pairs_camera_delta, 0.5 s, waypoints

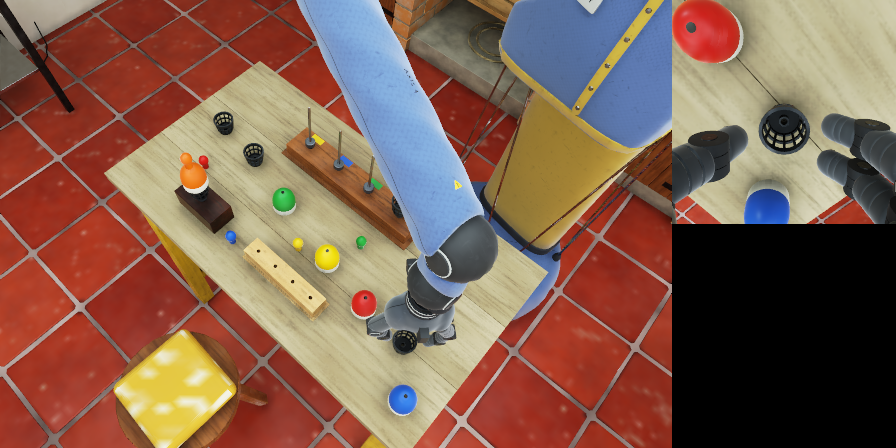R 132 201 927, -2 46 89, 100 -3 4, 54, tips 0 -39 177, 15 37 178, -15 37 178. Base. Camera 992, 2 -47 -88

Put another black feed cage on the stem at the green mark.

position x=-2 y=+23 z=+35 rotation rx=-0.6 ry=-0.2 rz=+0.1 grip=+1 thumb thumb_x=+0 thumb_y=+0 thumb_z=+0 index index_x=+0 index_y=+0 index_z=+0 middle middle_x=+0 middle_y=+0 middle_z=+0 | base forward=+0 left=+0 turn_left=+0.0
